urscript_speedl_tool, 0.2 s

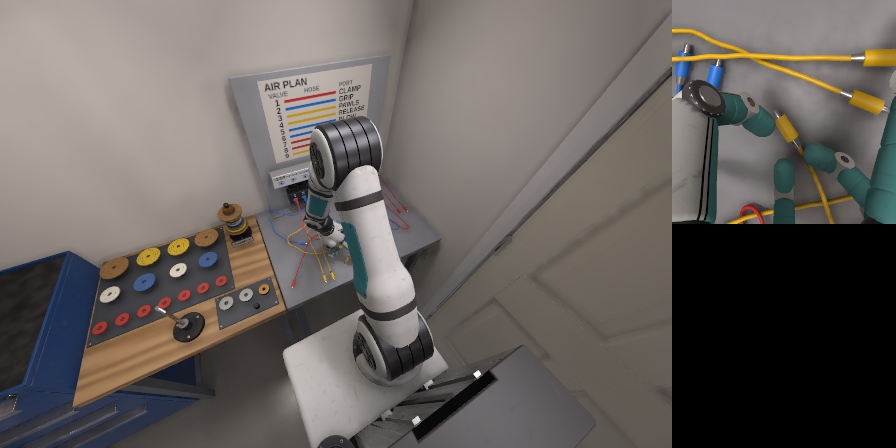R 22 792 553, 35 92 19, -81 40 -43, 33, tips 0 -24 133, 113 -37 129, 14 20 132, -14 20 133, -112 -37 130. Base. Camera 820, 0 77 64, 100 0 0

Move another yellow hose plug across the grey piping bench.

speedl(in_tool([0.006, -0.002, 0.054, -0.01, 0.01, -0.04]), a=5)
rq_move(201)
set_thumb([0.000, 0.000, 0.000])
set_index([0.000, 0.000, 0.000])
set_middle([0.000, 0.000, 0.000])
set_ring([0.000, 0.000, 0.000])
set_little([0.000, 0.000, 0.000])
set_base([0.000, 0.000, 0.00])
